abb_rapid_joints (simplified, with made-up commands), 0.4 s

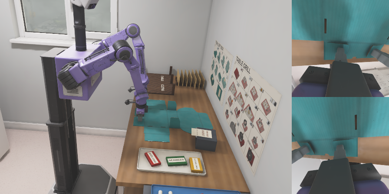R joints 124 -15 25 103 8 -17 23, 409 19 23, -1 26 -97, 6 -96 -26, 0. L joints 127 13 11 119 -9 -12 14, 403 164 24, 1 -25 -97, 3 -97 25, 0. Torso joints 792. Base. Camera 497 -1323 835, -4 90 -43, 100 7 6
T_ROB_R: MoveAbsJ [124.1,-15.1,25.3,103.4,7.8,-16.9,23.0], v10, fine, tool0;
T_ROB_R: g_MoveTo 0.0;
T_ROB_L: MoveAbsJ [127.4,12.9,11.3,118.6,-9.3,-12.0,13.7], v10, fine, tool0;
T_ROB_L: g_MoveTo 0.0;
Set_torso [791.7];
Set_base [0.0,0.0,0.0];

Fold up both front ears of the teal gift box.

T_ROB_R: MoveAbsJ [130.1,-6.6,31.4,102.2,-2.7,-26.7,7.2], v200, fine, tool0;
T_ROB_R: g_MoveTo 26.2;
T_ROB_L: MoveAbsJ [138.8,22.4,12.9,119.7,-18.8,-32.7,3.2], v200, fine, tool0;
T_ROB_L: g_MoveTo 23.5;
